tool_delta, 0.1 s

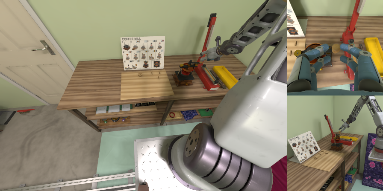R 462 415 649, 3 74 68, 100 -8 4, 27, tips 19 -23 144, 18 20 144, -18 21 144, -18 -20 144. Base. Head -6 54. Camera 672, 0 81 58, 100 0 0

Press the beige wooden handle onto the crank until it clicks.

R500505512507499504517t500493503i500509503m500509503r500491503 B500500500 E500500
